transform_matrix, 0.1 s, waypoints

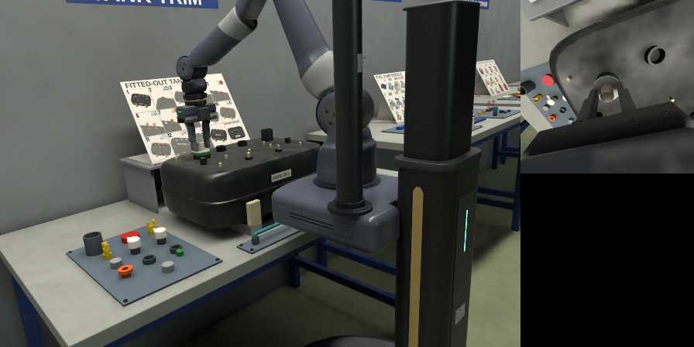R 493 132 224, 0 0 -100, 0 -100 0, 36. Base. Camera -521 791 447, 73 -64 -26, -67 -74 -7
matrix: 1.000 -0.002 0.001 0.493 -0.002 -1.000 -0.002 0.132 0.001 0.002 -1.000 0.224; gripper: 0.036
base: 0.000 0.000 0.000

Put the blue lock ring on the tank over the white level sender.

matrix: 1.000 0.000 0.000 0.493 0.000 -1.000 0.000 0.132 0.000 0.000 -1.000 0.241
